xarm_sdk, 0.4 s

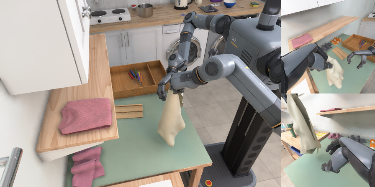R 424 -53 997, -11 68 -73, 95 28 12, 45, tips 16 16 124, 26 77 125, 6 77 125, -15 77 121. L 446 122 1193, -14 -39 -91, -95 32 0, 0, tips 16 -42 124, 24 -53 126, 6 -47 123, -14 -43 56. Base. Camera 681 720 1699, -9 -76 -64, -99 16 -5
right.set_servo_cartesian([424.0, -52.7, 996.5, 170.6, -42.7, 112.5])
right.set_gripper_position(395)
right.move_thumb(16.5, 16.2, 123.5)
right.move_index(26.3, 77.2, 124.8)
right.move_middle(5.6, 77.3, 124.6)
right.move_ring(-15.3, 77.3, 120.9)
left.set_servo_cartesian([445.6, 121.7, 1193.0, 179.9, -24.6, -108.7])
left.set_gripper_position(0)
left.move_thumb(16.4, -41.6, 124.3)
left.move_index(24.0, -52.8, 125.6)
left.move_middle(5.6, -46.7, 123.2)
left.move_ring(-13.5, -42.7, 56.2)
base.move(0.0, 0.0, 0.0)

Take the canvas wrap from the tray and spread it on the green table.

right.set_servo_cartesian([432.8, -50.8, 994.4, 169.8, -45.7, 109.8])
right.set_gripper_position(379)
right.move_thumb(16.5, 17.2, 123.5)
right.move_index(26.1, 76.5, 124.8)
right.move_middle(5.6, 76.5, 124.5)
right.move_ring(-15.2, 77.1, 120.9)
left.set_servo_cartesian([451.7, 125.7, 1192.5, 179.9, -25.1, -103.0])
left.move_thumb(19.2, -63.9, 114.5)
left.move_index(22.9, -37.4, 119.4)
left.move_middle(5.6, -39.2, 119.0)
left.move_ring(-13.4, -42.1, 56.7)
